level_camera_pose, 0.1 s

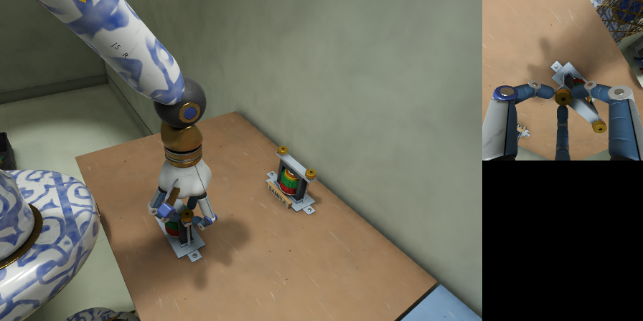R -75 477 400, 0 100 -1, -77 0 64, 30, tips 0 -23 132, 20 11 132, -20 12 132. Base. Camera 1430, 4 64 77, 100 -6 0
R481619350500600499423500564030t500500500i500500500m500500500 B500500500

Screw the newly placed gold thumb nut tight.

R481619350500600499403500523030t500501500
